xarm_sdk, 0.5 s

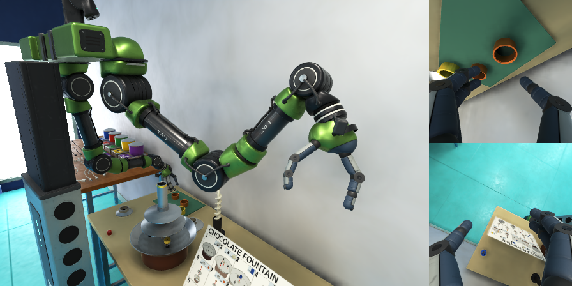R 139 -827 593, -52 -4 -85, -38 91 19, 97, tips 0 -58 146, 12 56 147, -12 56 147. L 589 184 96, 24 -41 -88, 87 50 0, 66, tips 0 42 145, 12 -42 147, -12 -41 147. Base. Camera -315 -952 810, 72 63 -28, 66 -75 2
right.set_servo_cartesian([138.8, -826.5, 593.2, 167.6, -29.1, -151.0])
right.set_gripper_position(653)
right.move_thumb(0.0, -57.6, 145.7)
right.move_index(11.5, 56.4, 146.9)
right.move_middle(-11.5, 56.2, 146.6)
left.set_servo_cartesian([589.2, 184.0, 96.4, 179.9, 28.5, 120.0])
left.set_gripper_position(442)
left.move_thumb(0.0, 41.6, 145.2)
left.move_index(11.5, -41.6, 146.9)
left.move_middle(-11.5, -40.7, 146.6)
base.move(0.0, 0.0, 0.0)

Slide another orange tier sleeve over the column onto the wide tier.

right.set_servo_cartesian([138.2, -826.8, 593.1, 167.6, -29.1, -151.0])
right.move_thumb(0.0, -58.6, 145.6)
right.move_index(11.5, 56.9, 146.9)
right.move_middle(-11.5, 57.1, 146.9)
left.set_servo_cartesian([595.4, 190.1, 74.1, 179.7, 27.8, 120.5])
left.set_gripper_position(444)
left.move_thumb(0.0, 41.9, 145.2)
left.move_index(11.5, -41.2, 146.9)
left.move_middle(-11.5, -40.2, 146.8)
